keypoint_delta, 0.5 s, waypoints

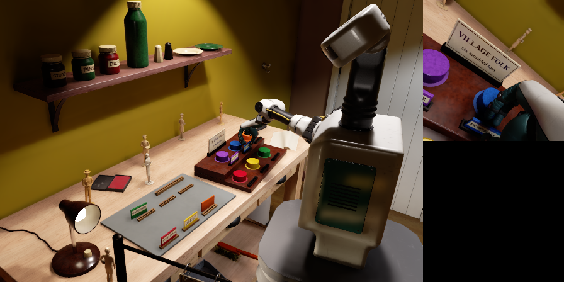R 178 708 1521, -3 100 3, -82 -5 57, 17, tips 15 31 124, 24 63 125, 7 62 125, -10 40 64, -22 39 59. Base. Camera 1684, 1 42 91, 100 -2 0

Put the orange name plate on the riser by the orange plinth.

R511480462507500505489500487t500499501i500500500m500500500r500500502l500500500 B500500500
